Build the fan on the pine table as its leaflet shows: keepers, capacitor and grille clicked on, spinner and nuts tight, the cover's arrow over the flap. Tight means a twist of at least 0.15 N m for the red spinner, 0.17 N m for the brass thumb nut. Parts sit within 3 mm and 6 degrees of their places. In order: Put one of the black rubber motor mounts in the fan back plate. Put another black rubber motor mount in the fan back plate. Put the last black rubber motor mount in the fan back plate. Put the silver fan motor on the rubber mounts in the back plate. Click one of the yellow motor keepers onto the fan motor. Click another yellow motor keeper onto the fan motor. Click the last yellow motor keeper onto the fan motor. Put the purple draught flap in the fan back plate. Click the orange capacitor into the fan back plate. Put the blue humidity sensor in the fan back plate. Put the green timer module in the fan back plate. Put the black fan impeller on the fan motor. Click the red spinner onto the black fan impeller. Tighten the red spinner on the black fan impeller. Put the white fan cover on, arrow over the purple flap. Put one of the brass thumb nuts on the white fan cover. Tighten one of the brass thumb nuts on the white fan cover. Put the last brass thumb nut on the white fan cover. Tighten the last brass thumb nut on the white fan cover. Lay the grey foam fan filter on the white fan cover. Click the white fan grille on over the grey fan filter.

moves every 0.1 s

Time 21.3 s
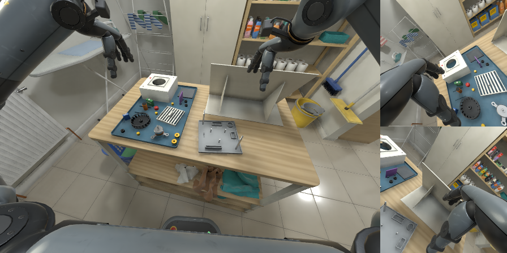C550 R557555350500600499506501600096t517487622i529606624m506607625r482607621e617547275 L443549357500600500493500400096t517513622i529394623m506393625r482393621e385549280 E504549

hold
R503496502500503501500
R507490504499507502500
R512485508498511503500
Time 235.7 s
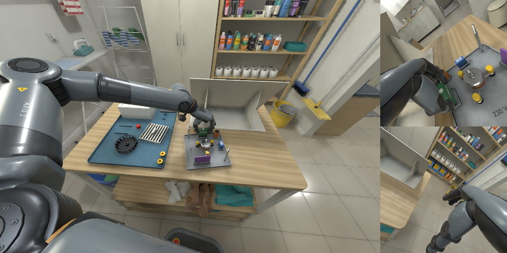C546 R623537282500600500525500597096t517487622i529606623m506607625r482607621e628559209 L517614353501600503401501489039t517482624i526427625m506426625r486457556e417534314 E515545

L500503498512501497500
L500504497514501496500
L500503497512502496500t501481496i499509498m500509498
L500503498509502497500
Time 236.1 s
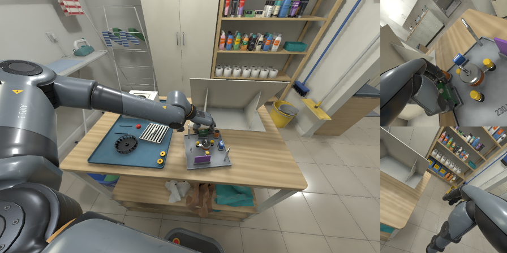C546 R623537282500600500525500597096t517487622i529606623m506607625r482607621e628559209 L517615352506598520401508492039t517482624i526427625m506426625r486457556e413536312 E515545

L500503499t501482497
L500504499
L498503500
L496502500500500501500
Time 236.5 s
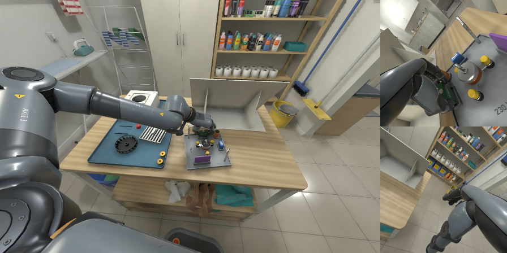C546 R623537282500600500525500597096t517487622i529606623m506607625r482607621e628559209 L517617352507597524401509493039t517482624i526427625m506426625r486457556e411538311 E515545

L498502500500499505500
L503502499499499509500
L504502497499499507500
L502502496499500502500
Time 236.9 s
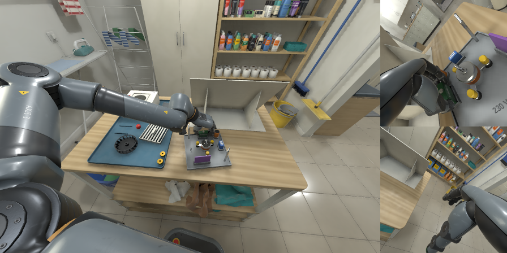C546 R623537282500600500525500597096t517487622i529606623m506607625r482607621e628559209 L517617351498597524400500492039t517482624i526427625m506426625r486457556e414536313 E515545

L500501499494500499500e508491502
L499501504488500499500
L500502508485500499500t502482496
L501502508486500498500t502481496
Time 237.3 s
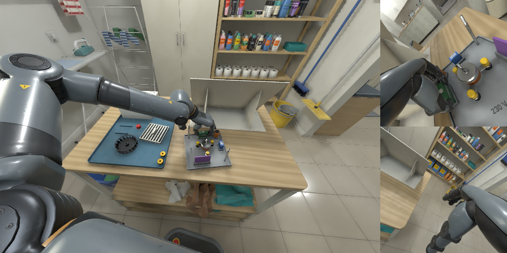C546 R623536282500600500525500597096t517487622i529606623m506607625r482607621e628560210 L517618352499599512400500492039t517482624i526427625m506426625r486457556e419533315 E515545

L501500504491500498500t502478495i499511498m500511497
Lt502476494m500511496
Lt502474494i499512497m500512496
Lt502478495i499510498m500510497
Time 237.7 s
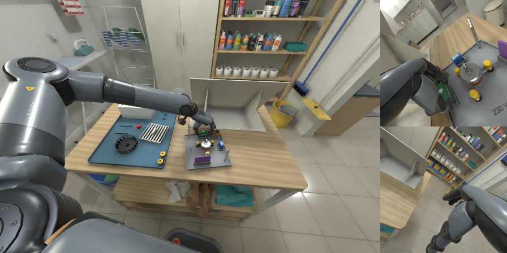C546 R623536282500600500525500597096t517487622i529606623m506607625r482607621e628560209 L517618353501600501400501492038t517482624i526427625m506426625r486457556e420535315 E515545

L500500500t502482496i500509498m500509497
L500502500t502480496m500510497
L500505501t502481496m500509497
Lt501482496i500508498
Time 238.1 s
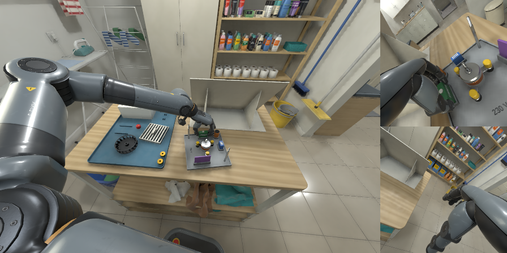C546 R623537282500600500525500597096t517487622i529606623m506607625r482607621e628560209 L517619353501600501400501492039t517482624i526427625m506426625r486457556e420535315 E515545

L499502500t501480496i500509498
Lt501478495i499510498m500510497
Lt502476495i499511498m500511497
Lt502475494i499512498m500512496
L500501501
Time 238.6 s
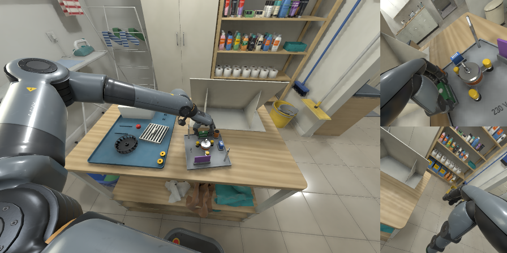C546 R623537282500600500525500597096t517487622i529606623m506607625r482607621e628560210 L517619353501600502400501492039t517482623i526427625m506426625r486457556e419535315 E515545

Lt501481496i499509498m500509497
L500500500t500494499i500503499m500503499
Lt500501500i500499500m500499500
Lt500501500i500499500m500499500
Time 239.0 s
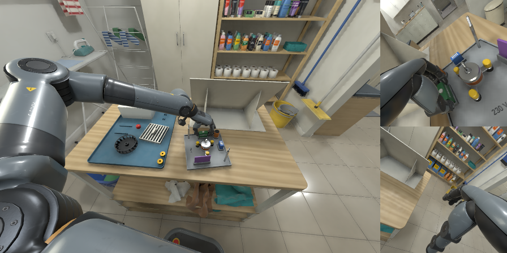C546 R623537282500600500525500597096t517487622i529606623m506607625r482607621e628560209 L517619353501600501400501492041t517483623i526426625m506425625r486457556e419535315 E515545

Lt500502500i500498500m500498500
Lt500502500i500498500m500498500
Lt500504500i501494500m500495500r500501502
Lt500503500m500496500r500501505
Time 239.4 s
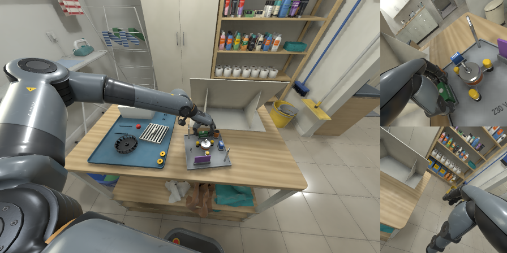C546 R623537282500600500525500597096t517487622i529606623m506607625r482607621e628560209 L517619353501600501400501492048t517486623i526422625m506421625r486458557e419535315 E515545

Lt500501500i500497500r500500506
L500500500r500501505
L500498500r500501505
L500490500r500501504
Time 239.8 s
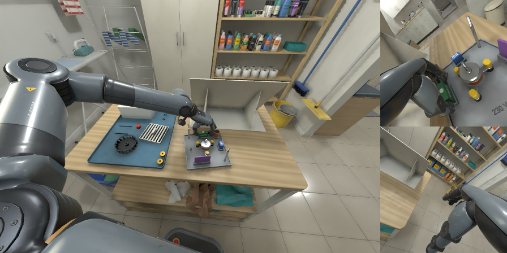C546 R623537282500600500525500597096t517487622i529606623m506607625r482607621e628559209 L517619353501600501400501492050t517487623i527420625m506420625r487459564e419535315 E515545

L500480500t500497500i500503500m500503500r500501504
L499471499t500491500i499508500m500509500e496486494
L496465497499499500500t500498500i500501500m500501500
L487463492499495500500t500490499i500504499m500504499r500500499
